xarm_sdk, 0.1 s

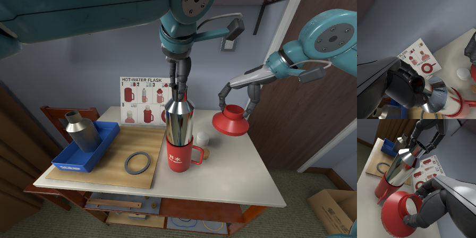R 414 -301 307, 0 0 -100, 84 54 0, 50, tips 15 14 124, 21 79 125, 4 78 126. L 484 -142 365, 0 0 -100, -99 15 0, 38, tips 14 -18 124, 21 -73 126, 4 -70 126. Base. Head -20 37. Camera 176 -30 511, 75 -27 -61, -34 -94 0
right.set_servo_cartesian([413.5, -301.1, 306.9, 180.0, -0.1, 122.4])
right.set_gripper_position(441)
right.move_thumb(15.2, 13.8, 124.5)
right.move_index(20.6, 79.0, 125.4)
right.move_middle(4.0, 78.3, 125.7)
left.set_servo_cartesian([484.4, -142.2, 364.7, -179.8, 0.0, -98.6])
left.set_gripper_position(340)
left.move_thumb(14.3, -18.1, 124.4)
left.move_index(20.7, -72.6, 125.5)
left.move_middle(3.8, -70.4, 125.6)
base.move(0.0, 0.0, 0.0)
head.move(-19.8, 37.4)

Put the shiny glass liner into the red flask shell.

right.set_servo_cartesian([413.3, -300.7, 307.3, 180.0, -0.1, 122.5])
right.set_gripper_position(308)
right.move_thumb(16.8, 46.8, 116.5)
right.move_index(20.6, 58.4, 121.4)
right.move_middle(4.7, 65.6, 122.5)
left.set_servo_cartesian([484.4, -142.2, 347.2, -179.8, 0.0, -98.7])
left.set_gripper_position(211)
left.move_thumb(16.9, -50.0, 115.0)
left.move_index(20.0, -50.4, 118.9)
left.move_middle(4.2, -58.4, 121.1)
head.move(-19.7, 37.5)
